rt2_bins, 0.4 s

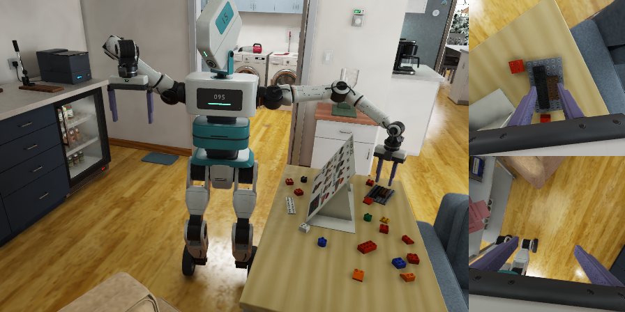R 407 -303 393, 0 0 -100, 0 -100 0, 128. L 166 781 69, 1 0 -100, 55 83 1, 47. Base. Camera 1617 174 812, -91 -6 -41, -8 100 3

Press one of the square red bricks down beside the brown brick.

0 128 128 128 128 128 128 0 69 110 117 127 129 133 176 128 128 128
